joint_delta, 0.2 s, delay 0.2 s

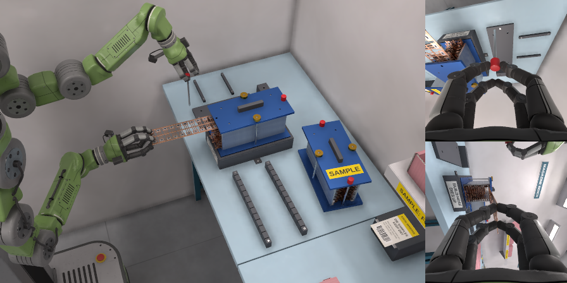R joints -62 -22 19 92 61 73 -107, 457 44 173, 99 1 12, -12 1 99, 0, tips 19 -4 144, 18 6 145, -18 7 145, -18 -4 145. L joints 4 8 70 45 143 123 36, 654 211 251, 41 -7 -91, 17 99 0, 12, tips 19 12 146, 18 -16 146, -18 -6 146, -18 4 146. Torso joints 780. Base. Camera 354 -950 1278, 20 62 -76, 94 -33 -3

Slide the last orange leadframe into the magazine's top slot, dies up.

R573531512475568409508500t500526482i500459468m500461470r500537471 L500500500500500500500488t500487494i499519492m500518491r500481489 B500500500
